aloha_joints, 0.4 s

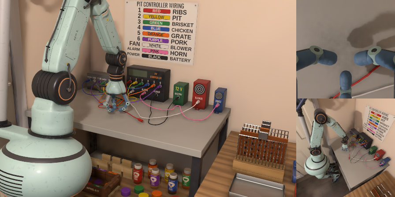R joints 6 11 131 2 29 10, 331 -36 22, 0 0 -100, 95 -30 0, 27, tips 0 -22 133, 18 11 133, -18 11 133. Torso joints 236. Base. Camera -884 -747 529, 87 39 -30, 42 -91 4
[0.104, 0.190, 2.279, 0.037, 0.511, 0.169, 0.19, 0.000, -0.022, 0.133, 0.018, 0.011, 0.133, -0.018, 0.011, 0.133, 0.236, 0.000, 0.000, 0.000]

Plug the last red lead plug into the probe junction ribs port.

[0.226, 0.120, 2.210, -0.060, 0.665, 0.209, 0.19, 0.000, -0.022, 0.133, 0.018, 0.011, 0.133, -0.018, 0.011, 0.133, 0.237, 0.000, 0.000, 0.000]
